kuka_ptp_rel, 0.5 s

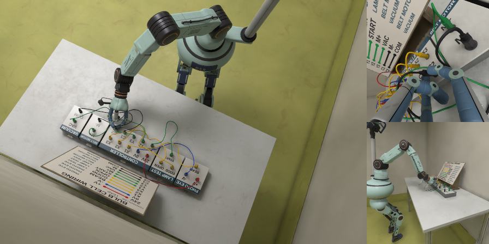R joints 52 47 103 115 48 32, 480 -419 77, 83 -7 -55, -55 7 -83, 17, tips 0 27 100, 11 1 141, -11 1 142. Torso joints 269. Base. Camera 889 -211 1531, -31 8 -95, -9 99 11

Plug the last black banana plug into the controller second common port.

PTP_REL {A1 -0.03, A2 0.22, A3 -0.05, A4 0.18, A5 0.06, A6 -0.22}
GRIP(21.9)
SET_index({index_x 19.2, index_y 4.0, index_z 6.0})
SET_middle({middle_x -18.9, middle_y 4.1, middle_z 5.6})
